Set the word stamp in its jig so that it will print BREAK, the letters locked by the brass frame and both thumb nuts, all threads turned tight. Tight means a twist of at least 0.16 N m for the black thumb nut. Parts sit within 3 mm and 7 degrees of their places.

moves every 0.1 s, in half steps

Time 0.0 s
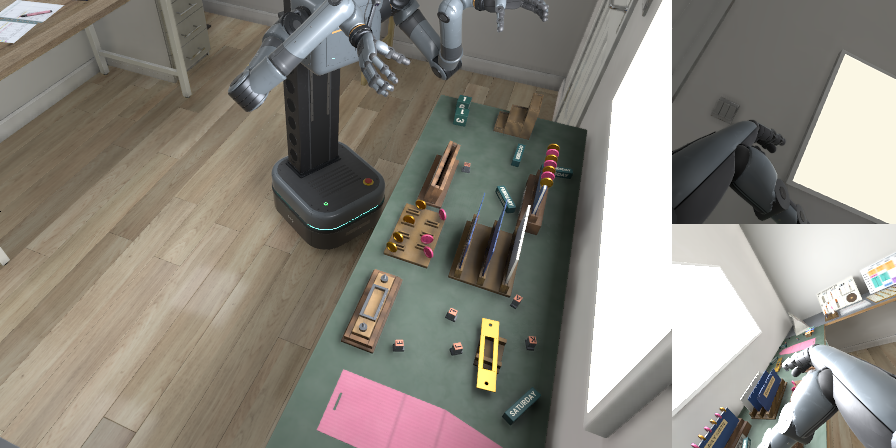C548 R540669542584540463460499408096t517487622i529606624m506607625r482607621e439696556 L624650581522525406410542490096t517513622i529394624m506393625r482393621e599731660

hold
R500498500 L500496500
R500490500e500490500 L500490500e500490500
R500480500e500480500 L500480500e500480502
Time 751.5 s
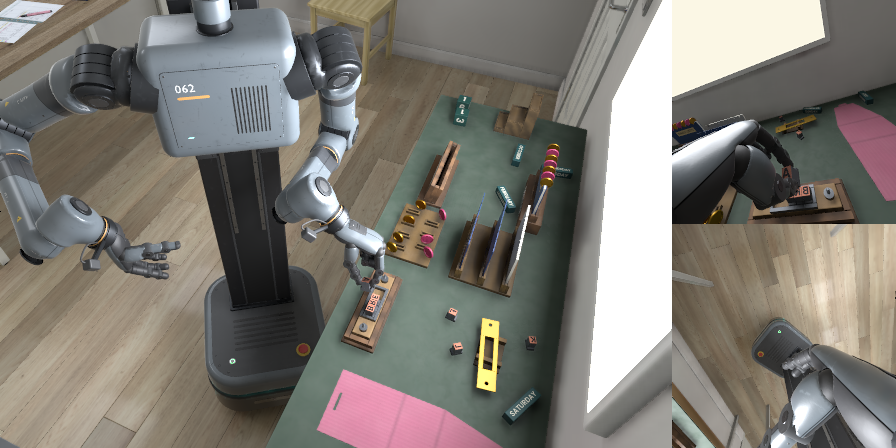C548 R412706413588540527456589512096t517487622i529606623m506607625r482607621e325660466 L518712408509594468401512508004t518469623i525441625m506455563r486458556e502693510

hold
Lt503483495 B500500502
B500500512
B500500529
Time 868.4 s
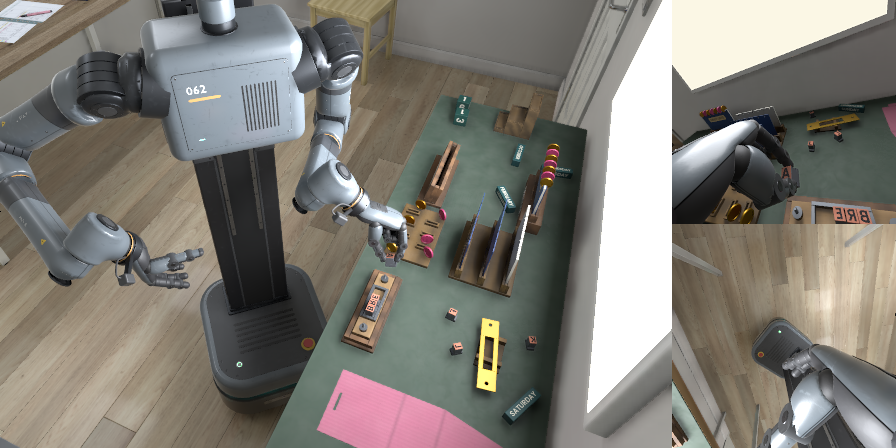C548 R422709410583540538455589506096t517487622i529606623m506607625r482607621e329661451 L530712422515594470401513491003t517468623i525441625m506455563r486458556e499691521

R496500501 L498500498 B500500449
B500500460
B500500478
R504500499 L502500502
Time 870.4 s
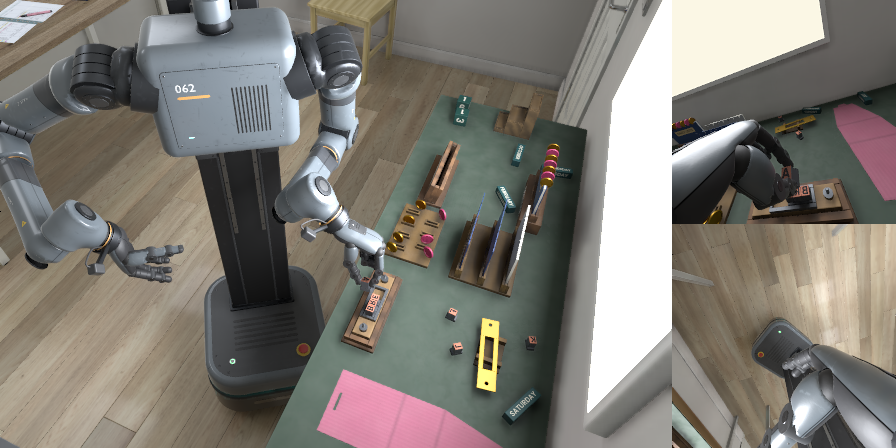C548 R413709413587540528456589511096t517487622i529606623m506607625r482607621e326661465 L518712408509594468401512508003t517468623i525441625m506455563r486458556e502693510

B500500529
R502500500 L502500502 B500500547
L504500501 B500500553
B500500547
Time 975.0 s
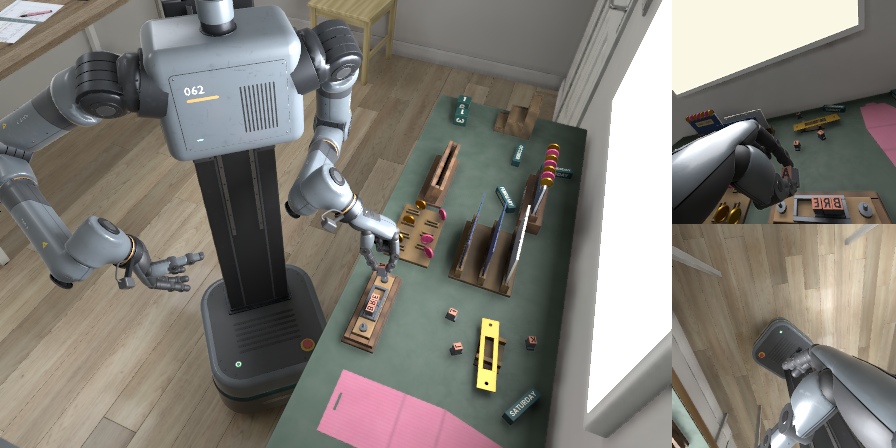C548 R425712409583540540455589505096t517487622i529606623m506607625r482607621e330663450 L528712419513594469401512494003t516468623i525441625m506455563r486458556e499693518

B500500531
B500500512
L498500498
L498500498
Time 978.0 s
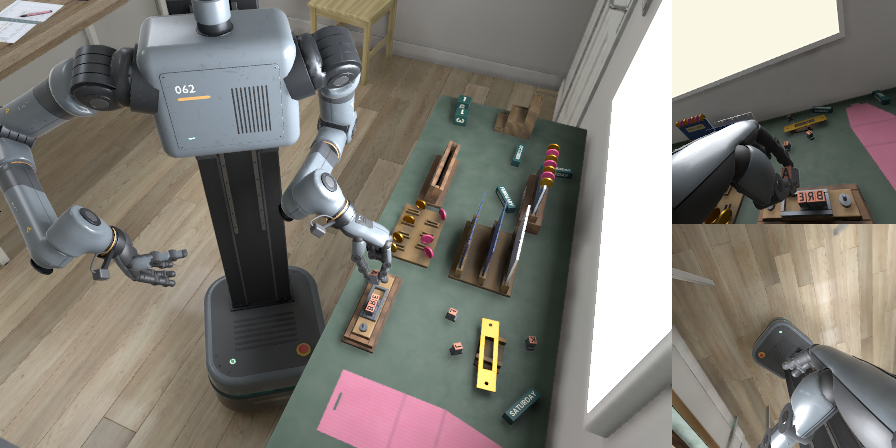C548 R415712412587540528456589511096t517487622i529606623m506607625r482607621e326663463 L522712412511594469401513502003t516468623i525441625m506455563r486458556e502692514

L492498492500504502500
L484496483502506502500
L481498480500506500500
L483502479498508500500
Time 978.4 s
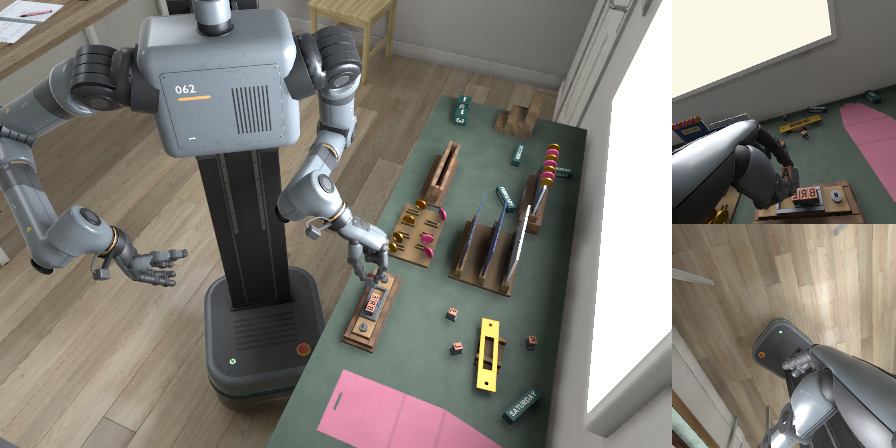C548 R415712412587540528456589511096t517487622i529606623m506607625r482607621e326663463 L519711409510594469401512506003t516468623i525441625m506455563r486458556e501693511

L489504488
hold
hold
hold
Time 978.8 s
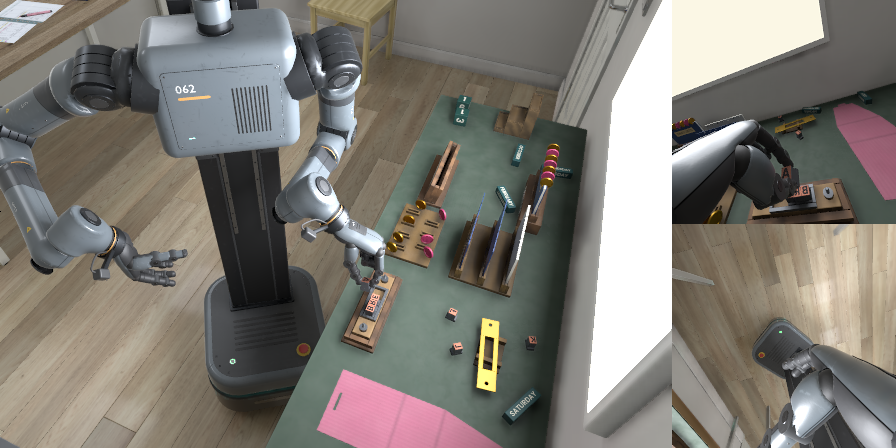C548 R415712412587540528456589511096t517487622i529606623m506607625r482607621e326663463 L518712408509594468401512508003t516468623i525441625m506455563r486458556e501693510

B500500501
B500500511
B500500529
R502500500 B500500547
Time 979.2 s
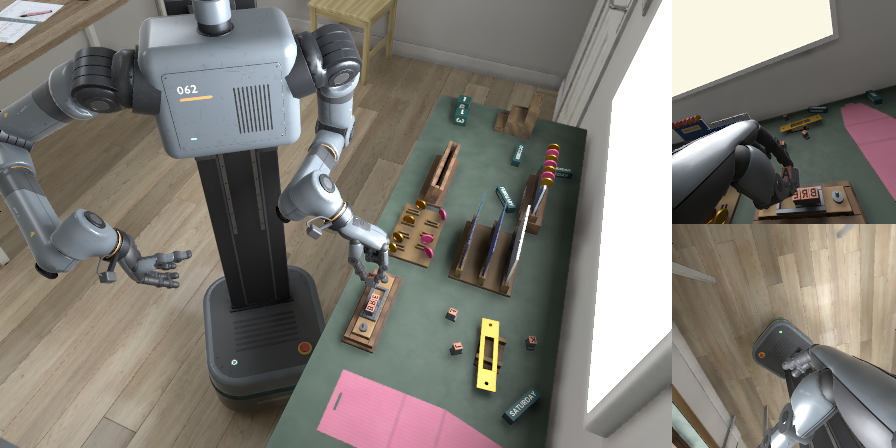C548 R419712411586540533455589509096t517487622i529606623m506607625r482607621e327663459 L522712412511594469401512503003t516468624i525441625m506455563r486458556e500693513

L504500501 B500500553
B500500547
B500500532
hold
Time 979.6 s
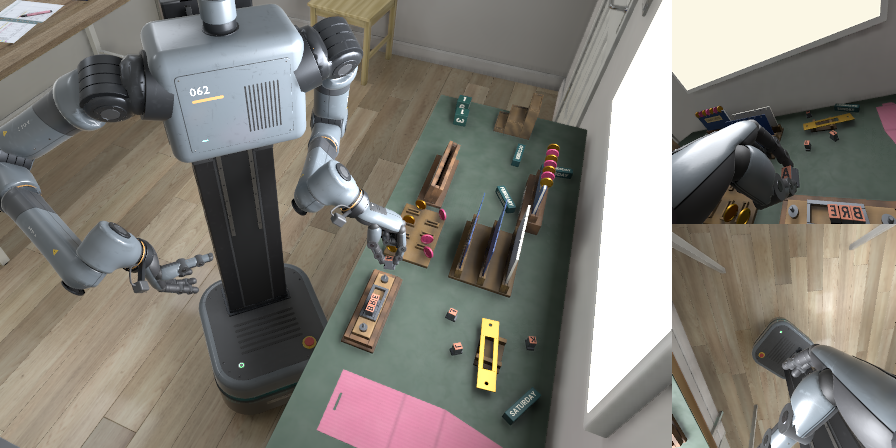C548 R429712408581540543454589503096t517487622i529606623m506607625r482607621e332663443 L531712423514594470401512490003t516468623i525441625m506455563r486458556e496693521

L496498499
hold
hold
hold
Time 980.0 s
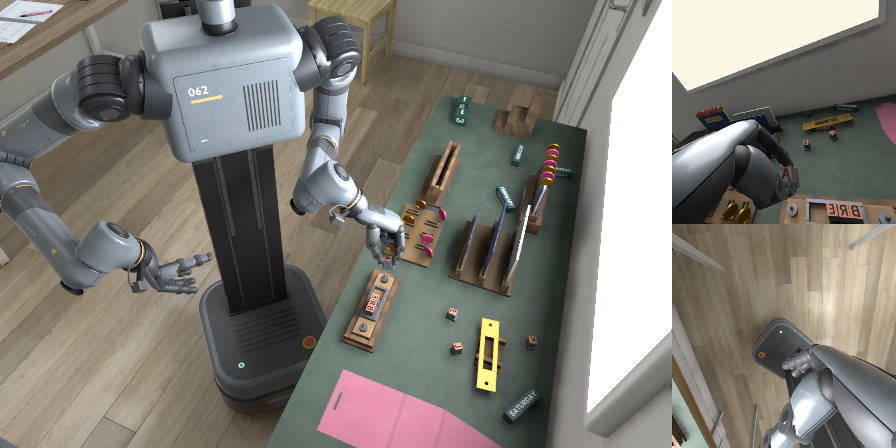C548 R428712409581540543455589503096t517487622i529606623m506607625r482607621e332663443 L530712422514594470401512491003t516468623i525441625m506455563r486458556e496693521

hold
hold
L500500502
L507498511500496500500
L513496520502494500500
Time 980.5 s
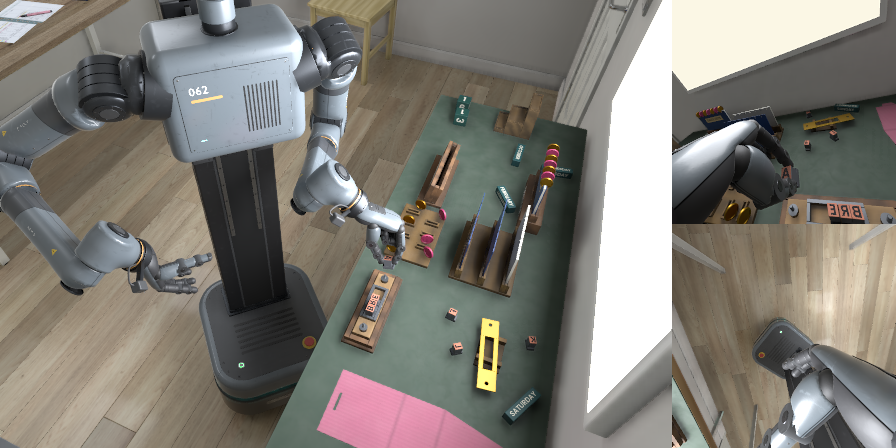C548 R428712409581540543455589503096t517487622i529606623m506607625r482607621e332663443 L531712423515594470401512490003t516468623i525441625m506455563r486458556e496693521

L516500523502492500500
L516502523500492498500
L509502514
hold
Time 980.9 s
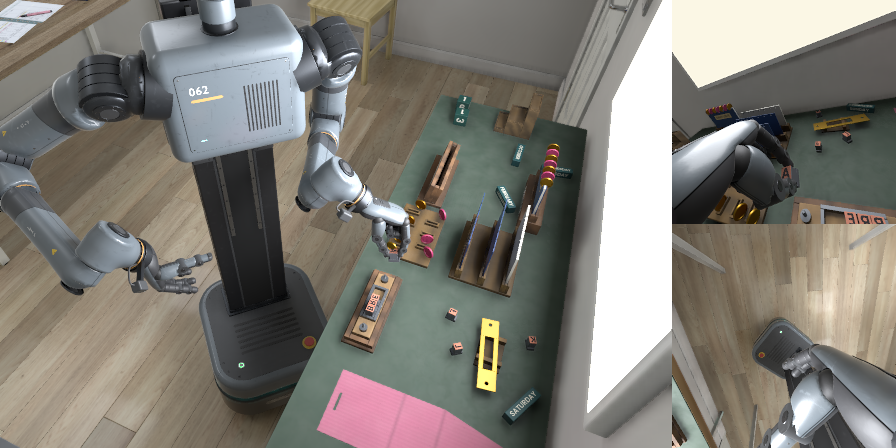C548 R428712409581540543455589503096t517487622i529606623m506607625r482607621e332663443 L534712427517594471402513485003t516468623i525441625m506455563r486458556e495692524

hold
hold
B500500495
B500500480
Lt505484495 B500500462
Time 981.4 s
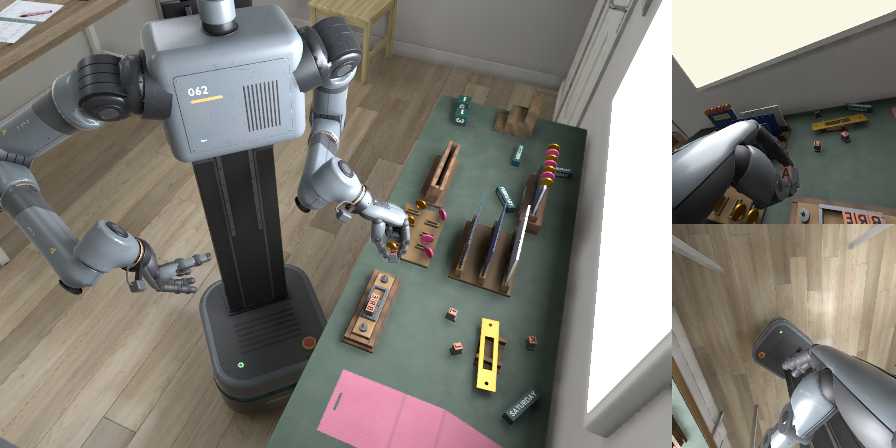C548 R427712409582540541455589504096t517487622i529606623m506607625r482607621e331663445 L533712426516594471402513487003t516468623i525441625m506455563r486458556e496692523

R498500500 L498498498 B500500449
B500500449
R498500500 B500500459
B500500479
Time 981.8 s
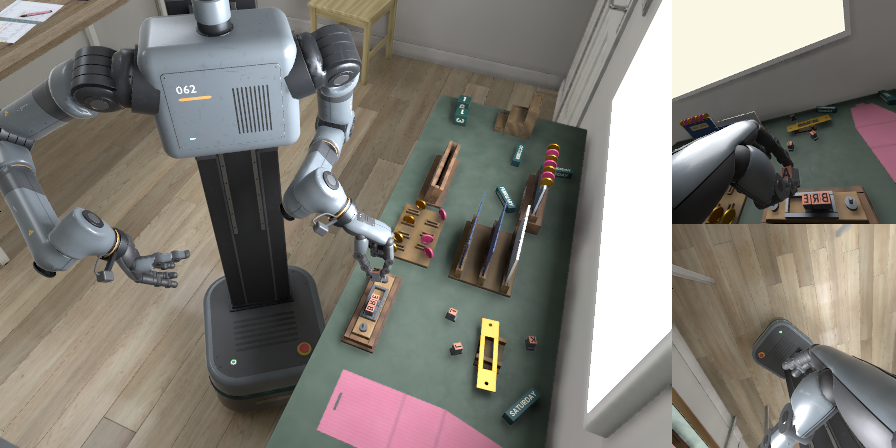C548 R415712412587540529456589511096t517487622i529606623m506607625r482607621e326663462 L522711413512594469401513502004t517468624i525441625m506455563r486458556e501692514

hold
R504500499 L504502501
hold
hold
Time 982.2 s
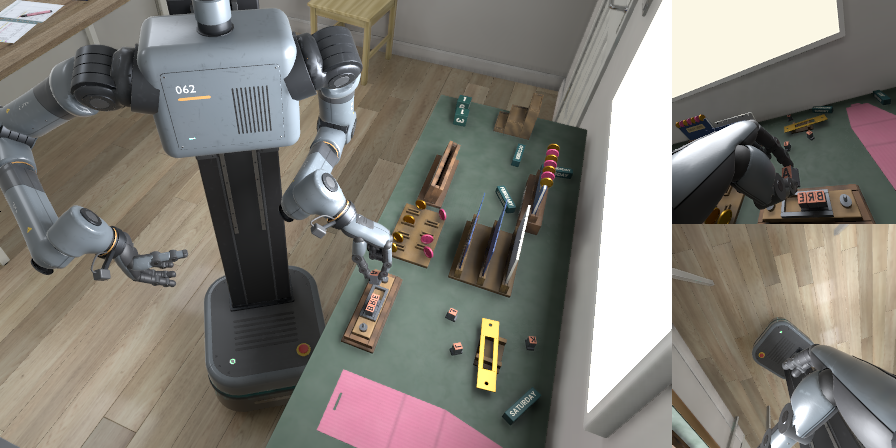C548 R415712412587540528456589511096t517487622i529606623m506607625r482607621e326663463 L522712412511594469401513502004t517468624i525441625m506455563r486458556e501692514

hold
hold
hold
L492498492500504500500
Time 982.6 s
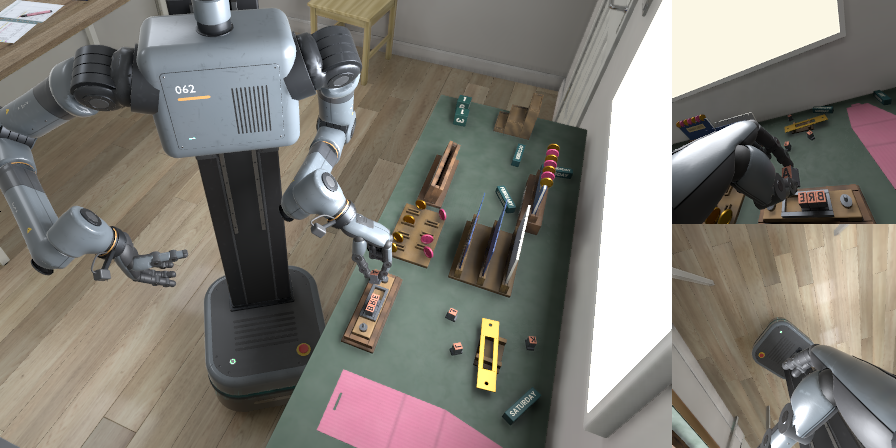C548 R415712412587540528456589511096t517487622i529606623m506607625r482607621e326663463 L522712412512594469401513502004t517468624i525441625m506455563r486458556e501692514

L483496481500506502500
L481500478500506502500
L481504480500508500500
L487502489
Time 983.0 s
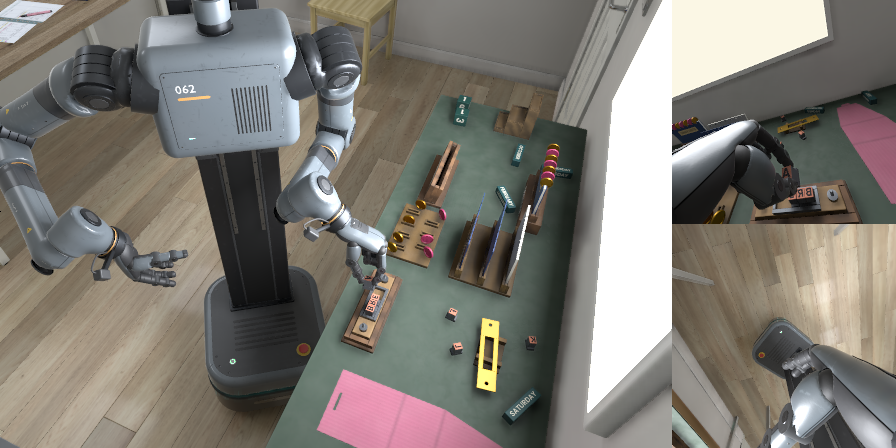C548 R415712412587540528456589511096t517487622i529606623m506607625r482607621e326663463 L518712408509594468401512507004t517468624i525441625m506455563r486458556e501693511

hold
hold
Lt503484495
B500500502
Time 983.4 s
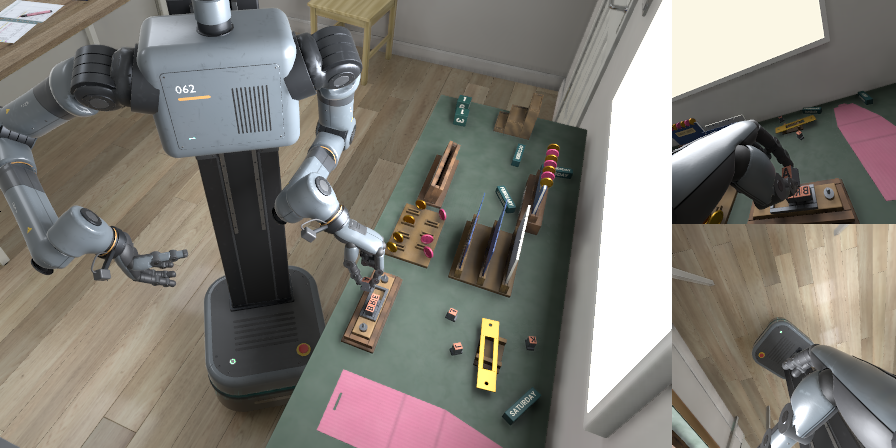C548 R415712412587540528456589511096t517487622i529606623m506607625r482607621e326663463 L518712408509594468401512508004t517468624i525441625m506455563r486458556e501693510

B500500511
B500500529
R502500500 L502500502 B500500546
B500500552
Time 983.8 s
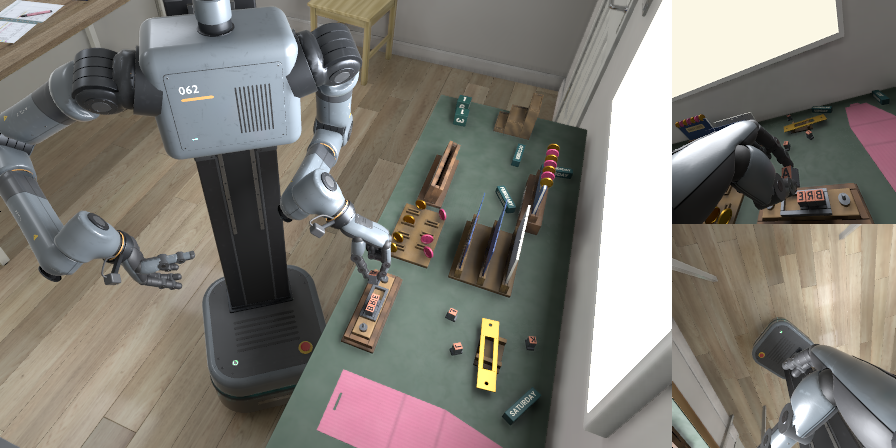C548 R421712410585540534455589508096t517487622i529606623m506607625r482607621e328663454 L523712414512594469401513500003t517468624i525441625m506455563r486458556e498693515

B500500546
B500500531
B500500512
R496500501 L498500498
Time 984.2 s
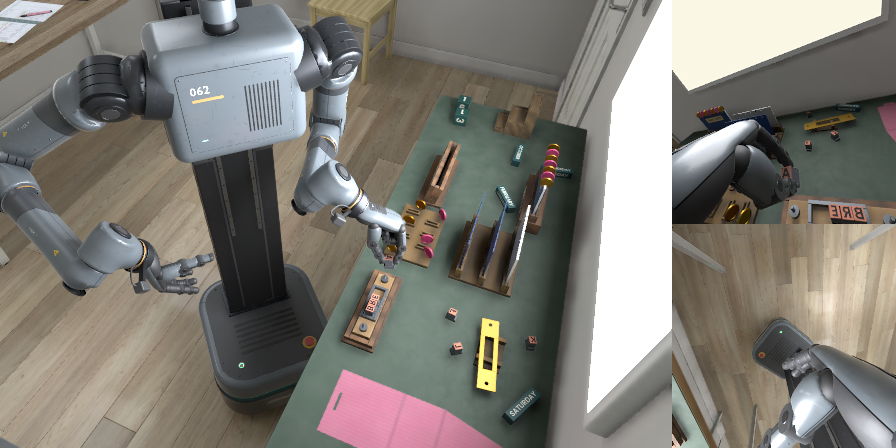C548 R429712408581540543454589503096t517487622i529606623m506607625r482607621e332663443 L531712423515594470401512490003t517468624i525441625m506455563r486458556e495693521

hold
hold
hold
hold
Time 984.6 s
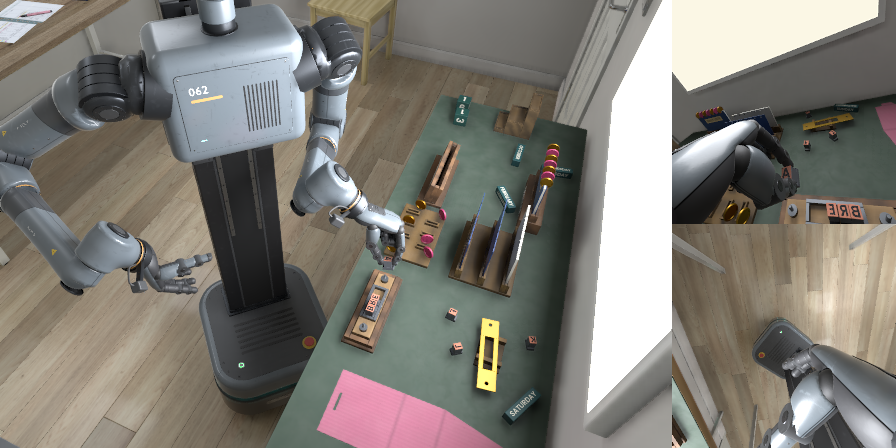C548 R428712409581540543455589503096t517487622i529606623m506607625r482607621e332663444 L530712422515594470401512491003t517468624i525441625m506455563r486458556e495693520

hold
L507498511500496500500
L513496520500494500500
L516498525500492500500
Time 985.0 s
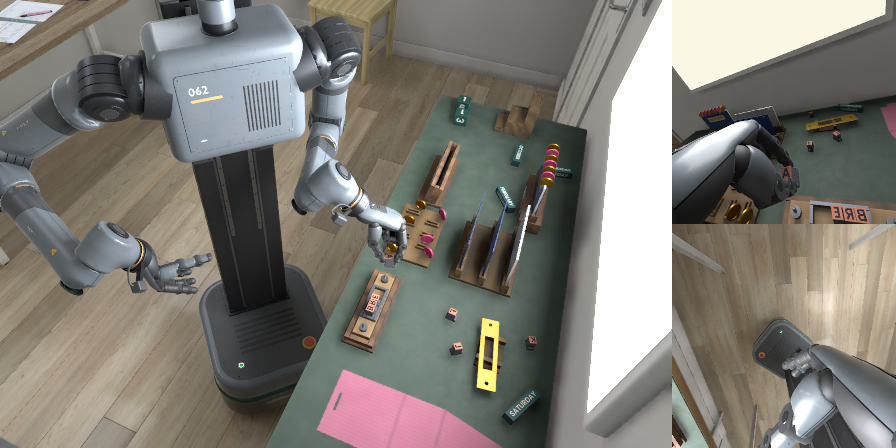C548 R428712409581540543455589504096t517487622i529606623m506607625r482607621e332663444 L531711424515594471401512489003t517468624i525441625m506455563r486458556e495693522

L516502523500492500500
L509502514
hold
L500500500
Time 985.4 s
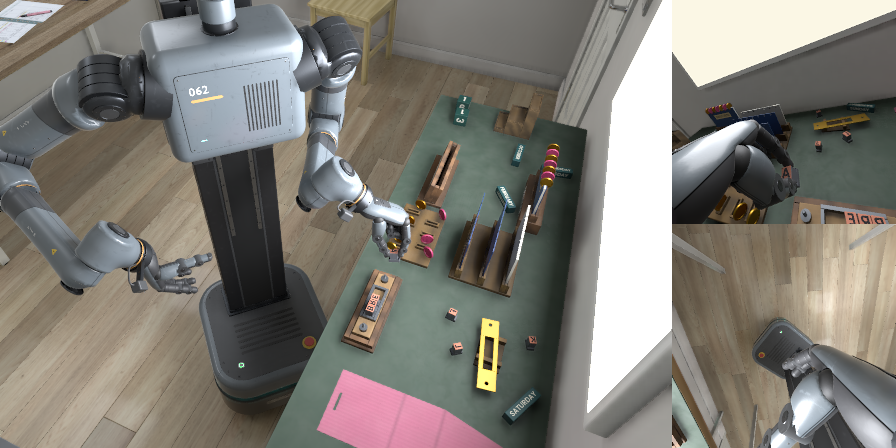C548 R428712409581540543455589503096t517487622i529606623m506607625r482607621e332663444 L534712427516594471402512485003t517468624i525441625m506455563r486458556e494692524

hold
B500500499
B500500489
B500500471
R498500500 B500500454
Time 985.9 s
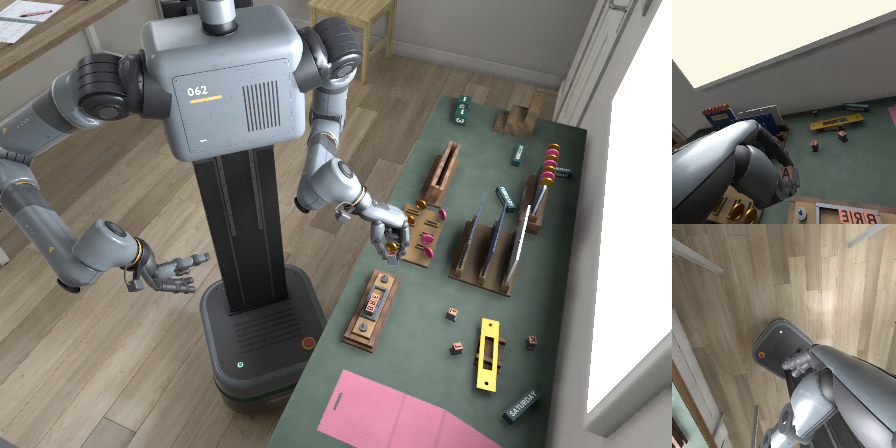C548 R426712409583540540455589505096t517487622i529606623m506607625r482607621e330663447 L532712424515594471401512488003t517468624i525441625m506455563r486458556e496692522

L498500498 B500500448
B500500454
B500500469
B500500488
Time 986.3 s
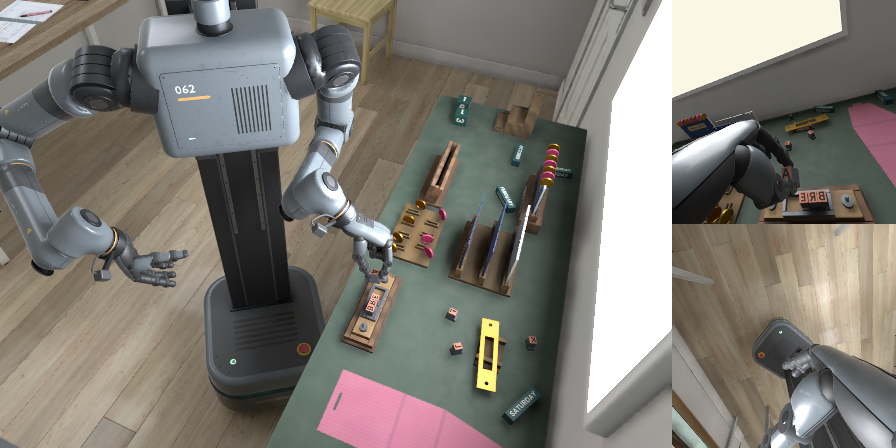C548 R415712412587540528456589511096t517487622i529606623m506607625r482607621e326663463 L522712412511594469401512502003t517468624i525441625m506455563r486458556e500692514

R504500499 L502500502
hold
hold
hold
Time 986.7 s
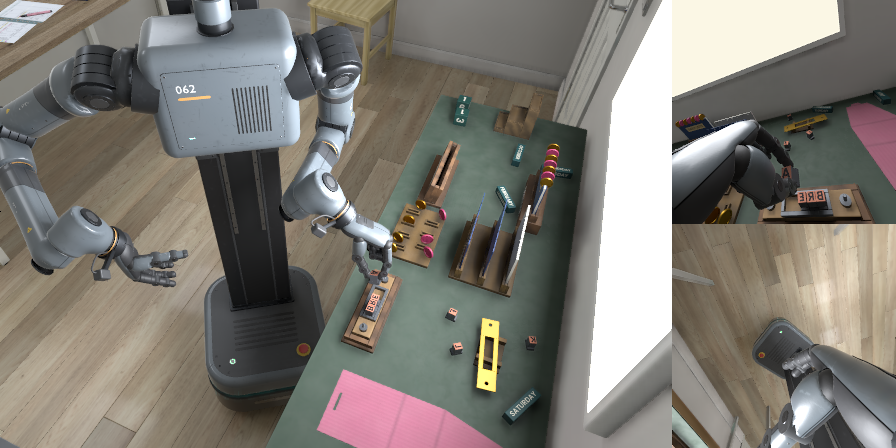C548 R415712412587540528456589511096t517487622i529606623m506607625r482607621e326663463 L522712412511594469401512502003t517468624i525441625m506455563r486458556e500692514

hold
hold
L492498492500504500500
L483496481500506500500e516508480
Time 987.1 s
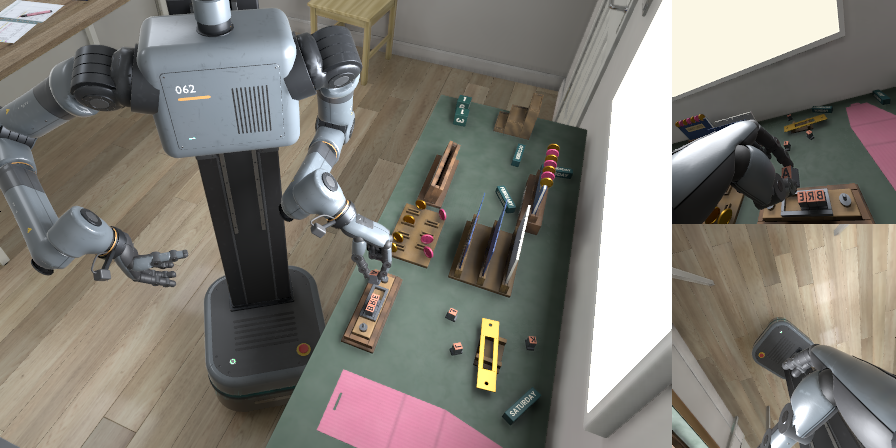C548 R415712412587540528456589511096t517487622i529606623m506607625r482607621e326663463 L522712412511594469401512503003t517468624i525441625m506455563r486458556e500692514

L481500478500508500500e517510478
L483504479500508500500e509508484
L489502488e502504491
hold
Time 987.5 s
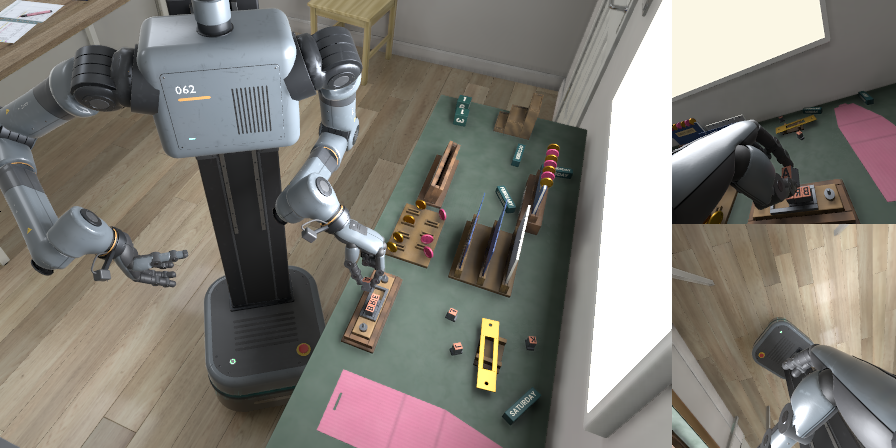C548 R415712412587540528456589511096t517487622i529606623m506607625r482607621e326663463 L518712408509594468401513508003t517468624i525441625m506455563r486458556e503693510

hold
hold
L500500500 B500500505
B500500520
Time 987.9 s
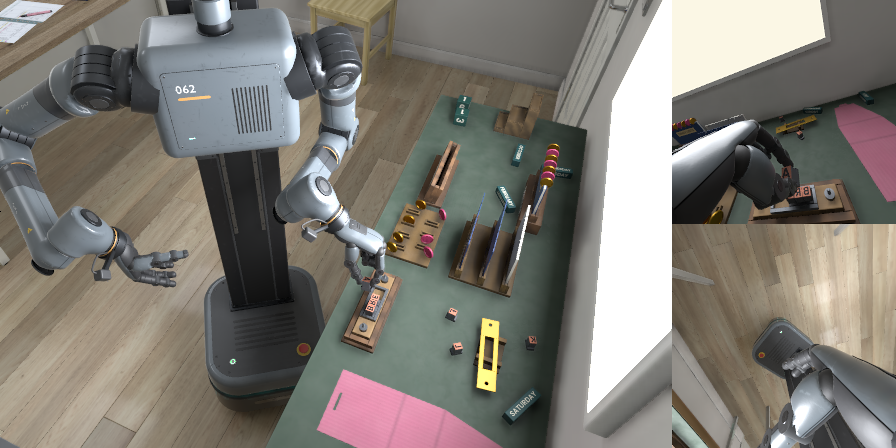C548 R416712412587540529456589511096t517487622i529606623m506607625r482607621e326663462 L519712408510594468401512507003t517468624i525441625m506455563r486458556e503693510

B500500539
L502500502 B500500551
R504500499 B500500551
B500500540
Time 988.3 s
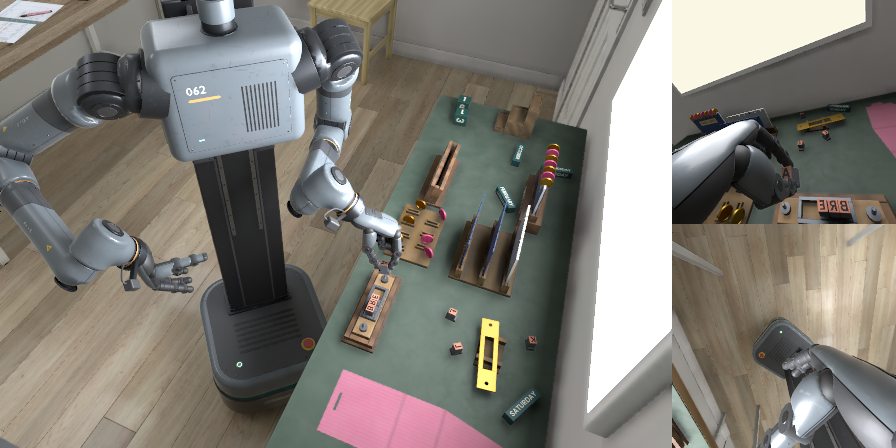C548 R427712409582540541455589504096t517487622i529606623m506607625r482607621e331663447 L529712421514594470401512493003t517468624i525441625m506455563r486458556e499693519

B500500522
R496500501
L498500498
hold
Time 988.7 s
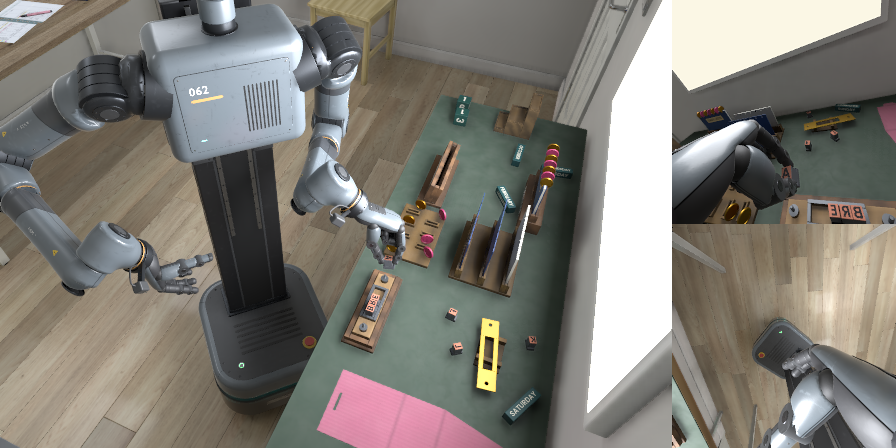C548 R428712409581540543455589503096t517487622i529606623m506607625r482607621e332663443 L530712422515594470401512490003t517468624i525441625m506455563r486458556e497693521

hold
hold
hold
hold
L506498509500496500500
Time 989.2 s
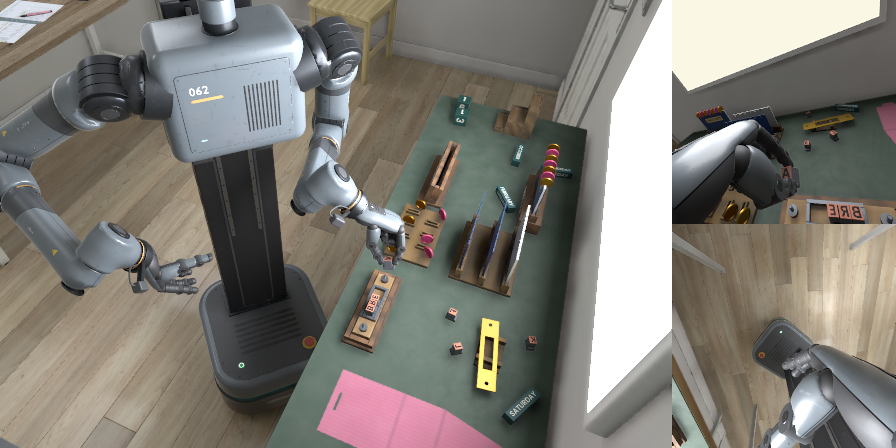C548 R428712409581540543455589503096t517487622i529606623m506607625r482607621e332663443 L530712422515594470401512490003t517468624i525441625m506455563r486458556e497693521

L513496520500494502500
L516498525500492500500
L514502524500492498500t502484495i499515494
L507502515
